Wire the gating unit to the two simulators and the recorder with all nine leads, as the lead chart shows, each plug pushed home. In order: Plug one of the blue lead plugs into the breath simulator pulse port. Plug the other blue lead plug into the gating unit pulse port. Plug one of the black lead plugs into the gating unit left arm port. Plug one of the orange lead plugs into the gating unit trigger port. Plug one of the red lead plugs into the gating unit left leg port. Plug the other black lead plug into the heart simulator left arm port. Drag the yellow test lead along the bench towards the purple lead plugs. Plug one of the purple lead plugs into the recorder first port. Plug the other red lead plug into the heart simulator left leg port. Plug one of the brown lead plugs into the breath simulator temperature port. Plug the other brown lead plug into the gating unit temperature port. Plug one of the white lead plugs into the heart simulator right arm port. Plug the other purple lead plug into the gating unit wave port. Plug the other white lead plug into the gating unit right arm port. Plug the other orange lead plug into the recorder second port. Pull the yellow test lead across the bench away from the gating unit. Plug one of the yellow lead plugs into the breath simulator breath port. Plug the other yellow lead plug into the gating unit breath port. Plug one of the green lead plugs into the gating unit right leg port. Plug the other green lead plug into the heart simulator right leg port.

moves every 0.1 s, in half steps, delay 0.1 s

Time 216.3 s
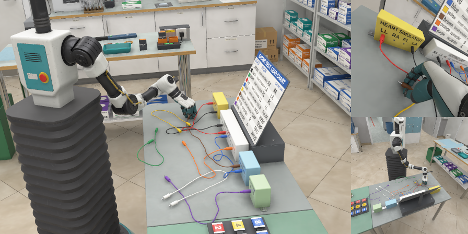C526 R505739737503600507595500468010t515534625i524559625m507558625r490540566l479539560e431690676

Rt500504498i499499499m500498499
Rt501513496i498496498m499494498r500500498l500500498
R497498500t502522493i498493497m499490496r500500497l501500497
Rt503523491i498490496m499489495r500500497
Rt502521492i498489496r500500497l501501497
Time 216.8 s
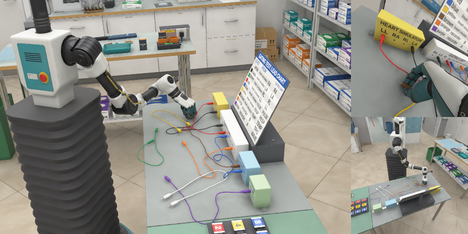C526 R505739737503600507595500468007t515536624i523558625m506558625r490540563l479539557e431690676

Rr500500497
Rr500500497l500500498
Rr500500497l500500498
hold
Rr500501497l500501498
R499490496
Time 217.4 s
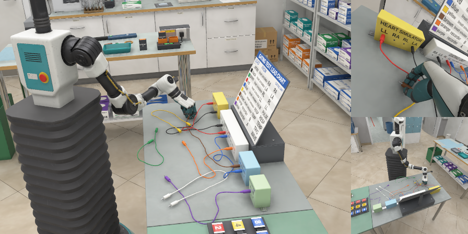C526 R505739737503600507595500468007t515536624i523558625m506558625r491540559l479540553e431690676

R501478492
R506462476r499501499l500501499
R512454455502504499500
R521454426500514500500
R530458400500526500500t501521492r500502499
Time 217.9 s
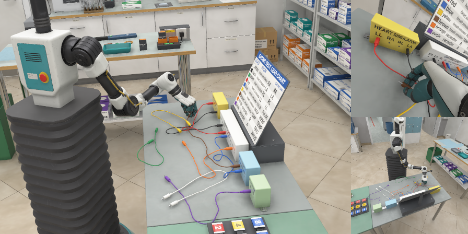C526 R507733731503600508594500466006t515536624i523558625m506557625r490541557l478541551e434692669

R537464381500540500500
R538472374500550500500
R540478372498556501500
R540484372498558501500
R541488371498560501500
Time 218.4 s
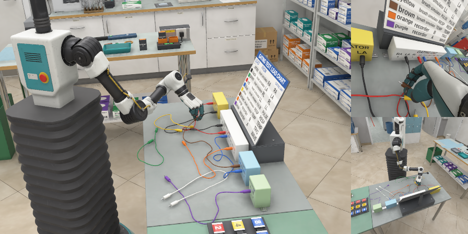C526 R516726701505600506575500434006t515536624i523558625m506558625r490543556l478541551e448688648

R543492370500560500500
R544496371500560500500
R543502373497560500500
R545506376498556501500
R547512377498552501500
